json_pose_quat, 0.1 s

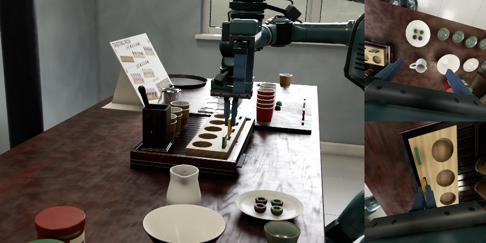R 457 30 115, 0 0 -100, 100 0 0, 6. L 381 387 301, 0 0 -100, 0 100 0, 110. Base. Camera 264 1299 476, 24 -93 -27, -97 -26 2
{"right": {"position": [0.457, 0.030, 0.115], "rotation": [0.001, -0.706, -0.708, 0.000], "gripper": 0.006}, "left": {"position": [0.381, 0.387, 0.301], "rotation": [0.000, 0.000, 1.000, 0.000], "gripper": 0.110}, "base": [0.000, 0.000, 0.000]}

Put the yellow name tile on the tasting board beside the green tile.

{"right": {"position": [0.457, 0.029, 0.115], "gripper": 0.000}}
